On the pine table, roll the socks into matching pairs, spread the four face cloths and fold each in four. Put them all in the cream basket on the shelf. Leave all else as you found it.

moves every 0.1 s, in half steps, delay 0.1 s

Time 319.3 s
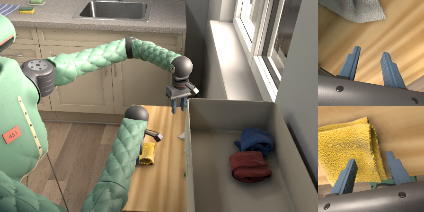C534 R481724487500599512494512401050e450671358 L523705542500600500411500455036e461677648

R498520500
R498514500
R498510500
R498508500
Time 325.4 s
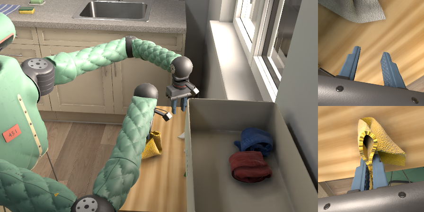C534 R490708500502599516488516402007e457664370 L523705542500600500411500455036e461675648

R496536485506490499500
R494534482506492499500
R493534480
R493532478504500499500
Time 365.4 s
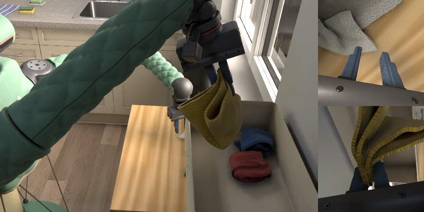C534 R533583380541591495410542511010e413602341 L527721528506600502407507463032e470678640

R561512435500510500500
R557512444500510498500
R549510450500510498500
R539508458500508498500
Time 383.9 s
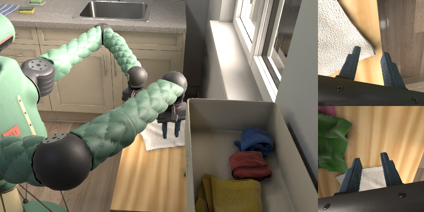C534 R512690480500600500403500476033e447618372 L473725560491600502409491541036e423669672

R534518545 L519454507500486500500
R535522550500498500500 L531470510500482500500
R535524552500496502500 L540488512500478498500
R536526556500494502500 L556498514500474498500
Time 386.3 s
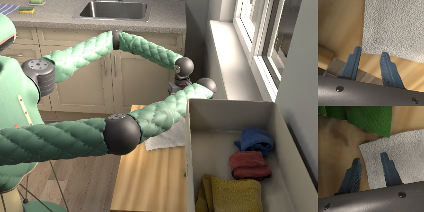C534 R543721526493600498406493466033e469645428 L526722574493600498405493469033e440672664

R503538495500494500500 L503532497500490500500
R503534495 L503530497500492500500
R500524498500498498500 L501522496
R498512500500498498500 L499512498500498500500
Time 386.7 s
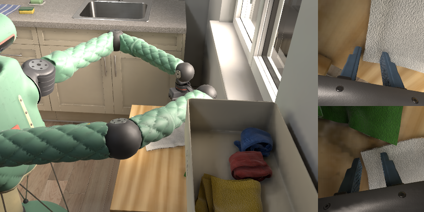C534 R544729525493600497407492464033e470649428 L527729573493600497407493464033e441673664

R496504499 L496504499
R496502499500500500489 L496500499500500498489
R493500496 L493500496
R489498495500500500490 L489498495500500500478
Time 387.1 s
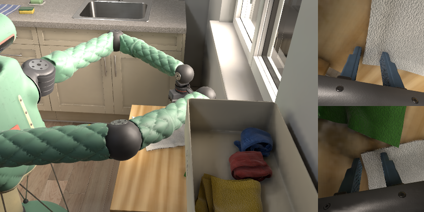C534 R544731525493600498407493463033e470650428 L526731573494600497407493463032e441674664

R487498495500500500490 L489498495
R487500495500500500490 L489500495500500500494
R487498495500500500490 L487500495500500500494
R487500495500500500493 L487500495
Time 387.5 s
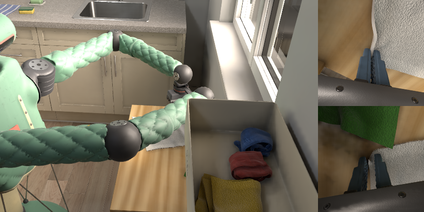C534 R542731524493600497407493463010e470650426 L524731572493600497407493463003e440674664

R489500495500500500495 L489500495
R493500496 L490500498
R495500497
L496500499
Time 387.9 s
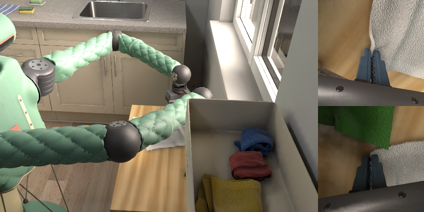C534 R540731524493600498407493463004e470649425 L523731572493600497407493463003e439674664

R497500497500500500490
hold
R499498498 L496498499
R495488497 L492488498
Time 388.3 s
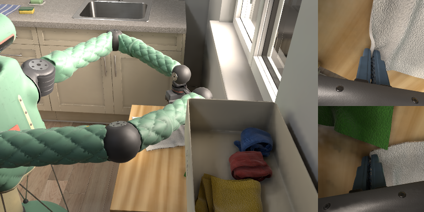C534 R540731524493600498407492463004e470649425 L523731572493600497407493463003e439674664

R489474495 L488476497
R483464494 L483464496
R479460495 L481460495
R485472494 L486472497
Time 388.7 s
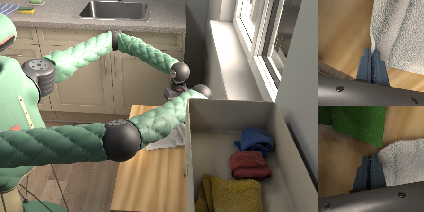C534 R538725523493600498407493463003e469645422 L520725571493600497407493463003e438672665

L494488499
hold
R500498500
hold
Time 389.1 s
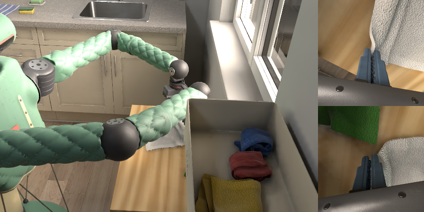C534 R537724523493600497407492463003e469645422 L520724571493600497407493463003e438672665

hold
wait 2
R498496500
hold
hold
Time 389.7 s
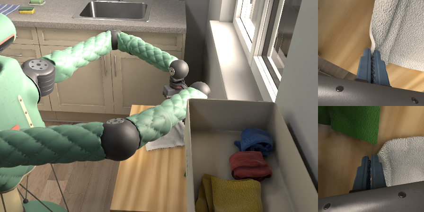C534 R537724523493600497407492463003e469644422 L520724571493600497407493463003e438672665

hold
R485480494 L484480496
R471464491 L471464491502502500500
R460454486 L462454489
R456458485500502500500 L458458488500502500500
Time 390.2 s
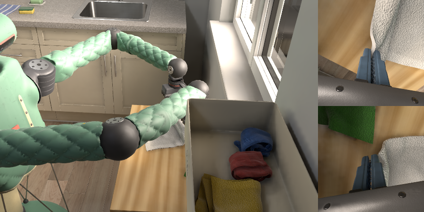C534 R535721522493600497407493463003e468642419 L517721570493600497407493463003e437672666

R452462486 L453462489
R448468487 L449470488500502500500
R442476484500500500500 L444476486
R441484481 L442482484500502500500
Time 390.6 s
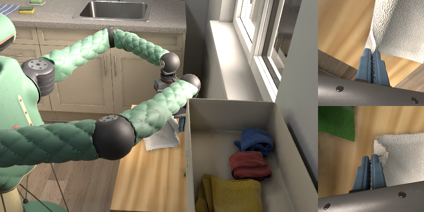C534 R525713519493600497407493464003e466635412 L508714568494600498407493465003e434670668

R441490480 L442490484500504500500
R441500481500502500500 L442500486
R441510481 L442508486
R444516484 L444516486500502502500
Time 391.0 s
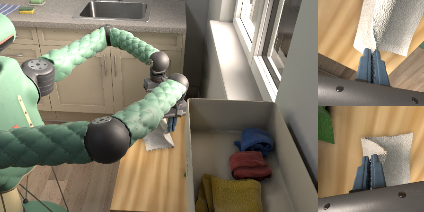C534 R513712516494600498407493464003e464631404 L496712565494600498406493466003e429669670

R448522483 L449522488
R454528485 L455526489502502500500
R460532488 L461530491502502500500
R465534490 L465534491
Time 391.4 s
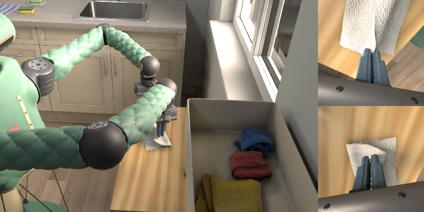C534 R502717513494600498407493465003e462631399 L486717562493600498406493468003e426668671

R471534491 L473534493
R478534490500502500500 L477534494500502500500
R483532492 L483532496
R489528495 L486526497
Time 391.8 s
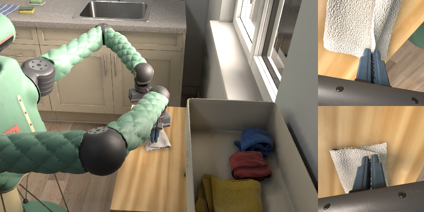C534 R496724511493600498407493465003e462634397 L480724561493600498405493468003e424669672

R493516496 L492514498
hold
hold
hold
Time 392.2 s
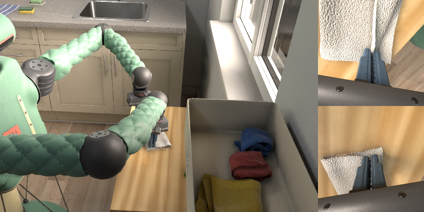C534 R495728511493600498406493466003e463635396 L479728560493600498405493469003e423669672

R502496500500500500510 L492496498500500500506
R504494501500500500514 L486494497500500500515
R500492500 L486492497
R494490499500500500511 L490490498502500500515
R490486498 L491486496
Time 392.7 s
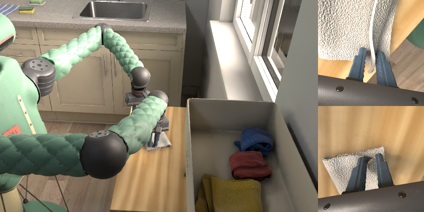C534 R495727511493600498406493466027e463635396 L477727560493600498405493469027e423669672

R491484496500500500507 L489482495500500500507
R491478496 L491478496
R491472496501498496505 L492474498500498500500
R488462491505496487500 L498472501500484500500
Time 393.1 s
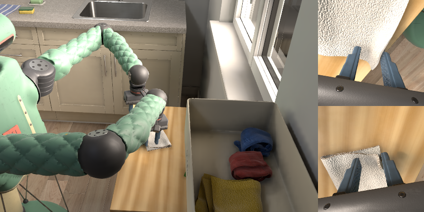C534 R494725510493600498406492466035e462634395 L475725559493600498405493469035e422668673

R483456484510492476504 L504474507500470500504
R478456480511490470500 L510476511500462500500
R474458479511490470500e471460460 L510478509502462500500
R482474487507494481500 L505486505502476500500
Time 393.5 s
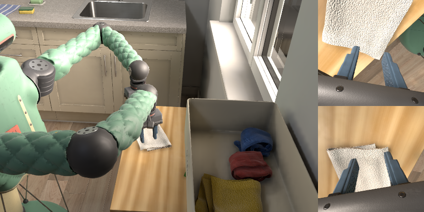C534 R491717508508600504408509461044e457626388 L476720561493600497413493452039e421667673

hold
hold
hold
hold
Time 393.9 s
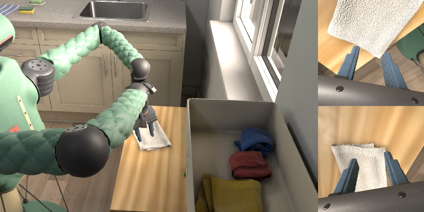C534 R489714506516599507411517459044e454622385 L477718562493600497418493443039e420667673

hold
hold
hold
L499498498
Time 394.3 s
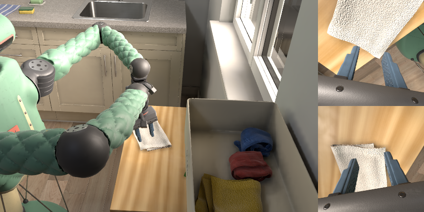C534 R489714506516599507410517459044e454622384 L477718561493600497418493443039e420667673

hold
hold
hold
R490510506499504504493 L498496500500486498500
R485524513498510508486 L500496500500472498500
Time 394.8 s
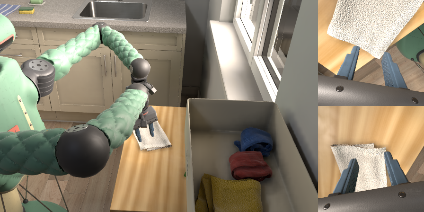C534 R489714506516599507410517459044e454622384 L477718561493600497418493443039e421668673

R479534518498514510500 L504498499500464498500
R479536520498514508493 L504498499500464498500
R479532518496514507500 L502498499502466499500
R482528514496512507500 L502496500502466499500
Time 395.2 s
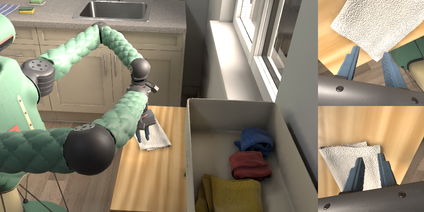C534 R486720510510599504406511466024e457625390 L478719561496600496433494426039e420667674

R487522509499508506500 L502498500500466500500
R492520506 L502498499500468500500
R495518505 L502498499500470500500
R497520505 L502500499498468500500
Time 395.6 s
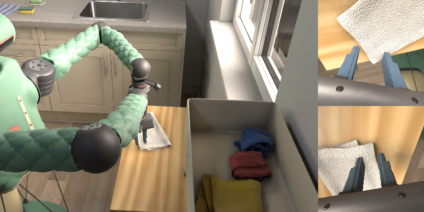C534 R483726512506600502404507472024e460628394 L479719562497600496453495412039e420667674

R497516503 L502500499498468500500
R498510500 L504500499500470500500
R499504498 L506500499500470500500
R498502500500500500492 L504500499498470500500
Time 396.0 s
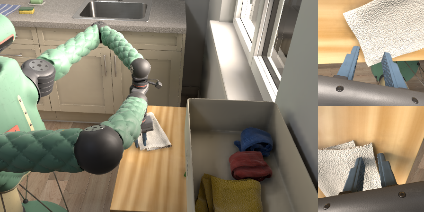C534 R483730513506600502404507472024e461630395 L480719562498600494474494404039e419667674

R500500500 L504500501499468498500
R504500501500500500485 L504500501500468498500
R506500501 L504500499500470500500
R506500501500500500495 L505500497500470500500
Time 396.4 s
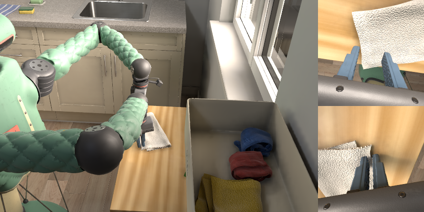C534 R484731513506600502404507472008e461631395 L481720562500600494497494400039e419667674

R506498501 L504500499498470500500
R504500501 L502498500498470500500
R504500501 L502498500500468500500
R502500500 L502498499500470500500
